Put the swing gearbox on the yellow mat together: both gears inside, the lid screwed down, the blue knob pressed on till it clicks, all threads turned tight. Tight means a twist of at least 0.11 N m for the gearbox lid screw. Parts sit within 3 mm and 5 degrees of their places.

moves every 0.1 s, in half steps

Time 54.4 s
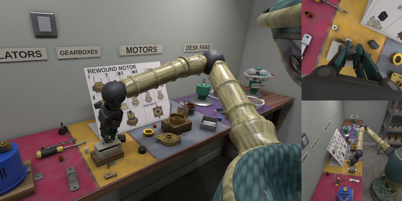C521 R458607420479593530577497564019e573533461

R501508498
R500504500
R499502502e498508504
R499502502502500501500
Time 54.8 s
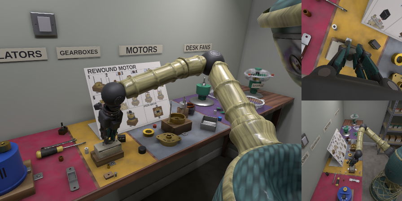C521 R458608420480594529577497564019e572534461

R500502500506500505500
R499502497510500507500
R499504497507500504500
R501504498504500502500
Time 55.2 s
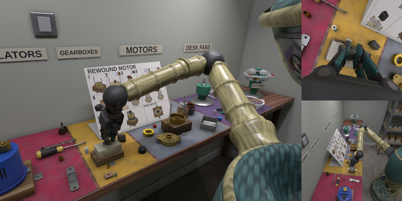C521 R458608420477591534577496564019e572534461

hold
hold
hold
R498500499500500500500
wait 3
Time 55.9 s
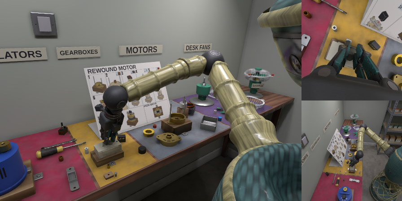C521 R458608420476591534577496564019e572534461

R500500500500500500510
R500500500500500500508
hold
hold
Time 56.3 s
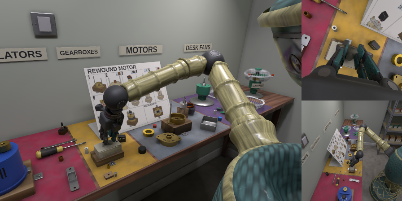C521 R458608420476591534577496564027e572534461

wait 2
R501496498
R502492496502498501500
R503484490502490501500
R507478481502480501495
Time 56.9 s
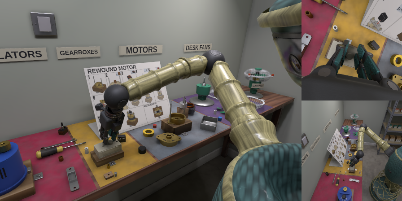C521 R458607419475591534575496566027e573533461

R511478470501464503500
R515482461501452503500e541520512
R519494454501440503500e545534518
R518506451500434504500e550542521
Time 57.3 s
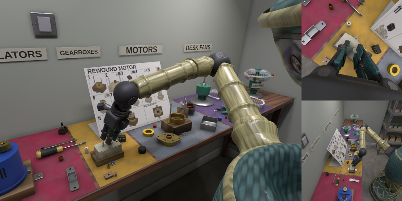C521 R461603411463590524548496588022e582537463

R517508453499432506500e551546519
R518510455499434506500e547548517
R519512454497432505500e544546515
R517514453497430505500e537546515
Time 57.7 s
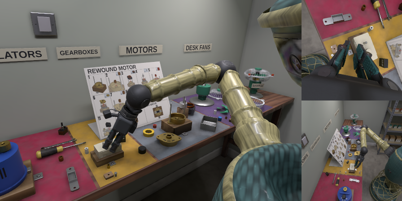C521 R465606401453588501499498600022e591546467

R518516451497430505500e527546514
R519520454495432504500e519542512
R517520457496442503500e508536511
R514520464496454503500e501526507
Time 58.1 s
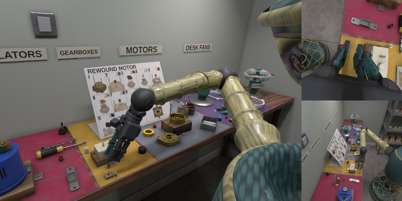C521 R469610391455586477451498587022e595555469

R509518473497466501500
R505512485497480501500
R504506493497490501500
R502502496
